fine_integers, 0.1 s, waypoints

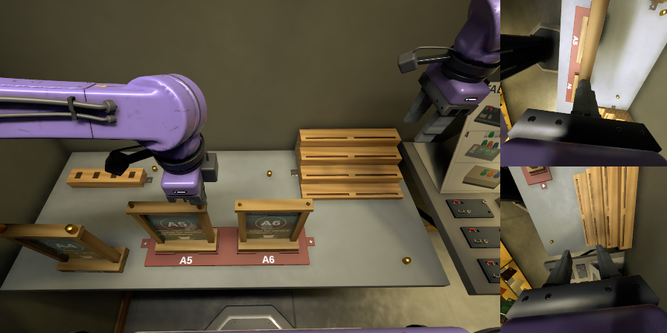R 468 -346 303, 0 0 -100, 100 0 0, 46. L 338 91 256, 0 0 -100, 100 -1 0, 0. Head -1 54. Camera 123 -1 656, 58 -1 -81, -2 -100 0
46816,-34636,30254,22250,22149,-38,4588,33826,9147,25648,22280,22149,-12,0,-163,9508

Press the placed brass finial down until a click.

46882,-34636,30311,22256,22149,75,4588,33830,9165,25157,22181,22215,31,0,-133,9509
